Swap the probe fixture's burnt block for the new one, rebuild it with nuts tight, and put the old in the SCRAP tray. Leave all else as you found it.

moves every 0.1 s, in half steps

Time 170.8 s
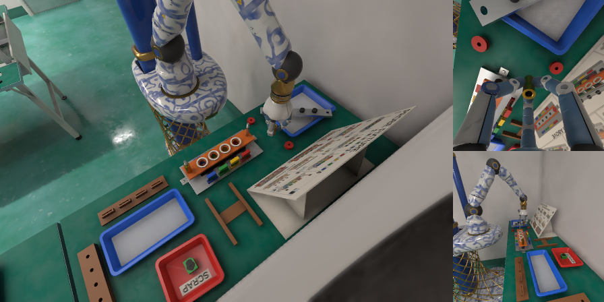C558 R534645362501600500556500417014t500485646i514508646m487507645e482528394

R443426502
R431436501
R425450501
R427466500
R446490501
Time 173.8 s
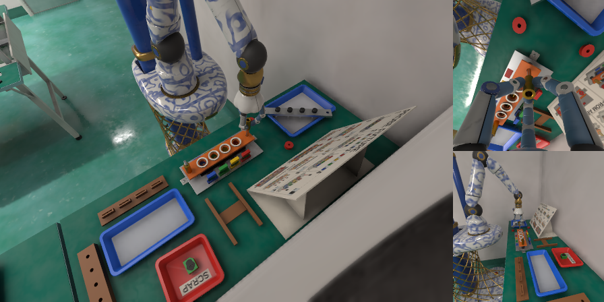C558 R512640363500600500556500417014t500485646i514508646m487507645e467521400

hold
hold
R500516500
R500534500
R500544500
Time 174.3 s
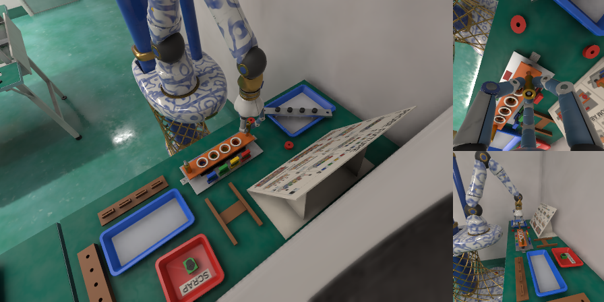C558 R512645363500600500556500417014t500485646i514508646m487508646e469522398

R498542501
R498530501
R500518500
R500508500
hold
hold
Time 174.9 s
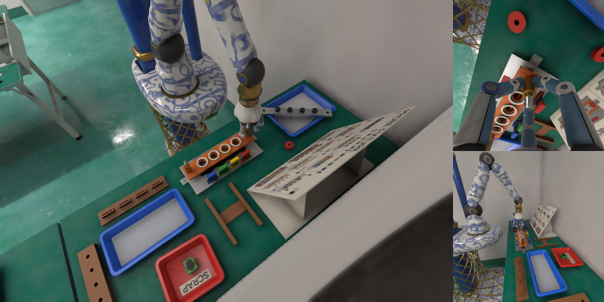C558 R512651363500600500556500417015t500485646i514508646m487508646e473524395

Rt500505498i492496496m506497497
R500500500t500502499i497499499m502499499
R500498500t500499500i501500500m499500500
R500496500t500499500i501500500m499501500
R500482500t500498500i502501500m499501500
R500462500t500498500i502501500m498501500
R503442503500502500500t500494500i505503500m495503500
